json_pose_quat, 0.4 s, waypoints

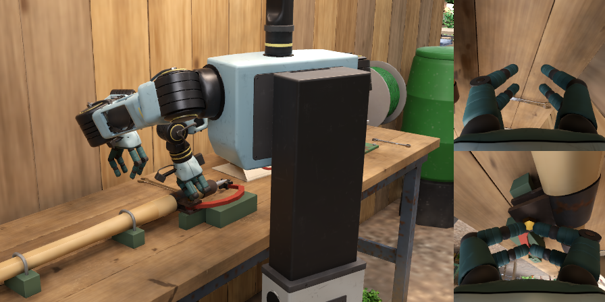R 341 59 77, -2 -33 -94, 100 -7 0, 8, tips 19 -12 107, 19 12 107, -19 8 106, -19 -8 106. L 571 178 109, 0 -2 -100, 81 59 -2, 34, tips 19 25 131, 19 -25 131, -19 -25 131, -19 25 131. Base. Camera -994 735 681, 83 -48 -30, -50 -87 0
{"right": {"position": [0.341, 0.059, 0.077], "rotation": [0.114, 0.720, 0.674, -0.123], "gripper": 0.008, "thumb": [0.019, -0.012, 0.107], "index": [0.019, 0.012, 0.107], "middle": [-0.019, 0.008, 0.106], "ring": [-0.019, -0.008, 0.106]}, "left": {"position": [0.571, 0.178, 0.109], "rotation": [0.003, 0.453, 0.892, -0.011], "gripper": 0.034, "thumb": [0.019, 0.025, 0.131], "index": [0.019, -0.025, 0.131], "middle": [-0.019, -0.025, 0.131], "ring": [-0.019, 0.025, 0.131]}, "base": [0.000, 0.000, 0.000]}

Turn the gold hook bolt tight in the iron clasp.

{"right": {"position": [0.321, 0.072, 0.074], "rotation": [0.035, 0.965, 0.199, -0.169], "thumb": [0.019, -0.013, 0.108], "middle": [-0.019, 0.011, 0.107], "ring": [-0.019, -0.011, 0.107]}, "left": {"position": [0.571, 0.178, 0.108], "thumb": [0.019, 0.026, 0.131], "index": [0.019, -0.026, 0.131]}}
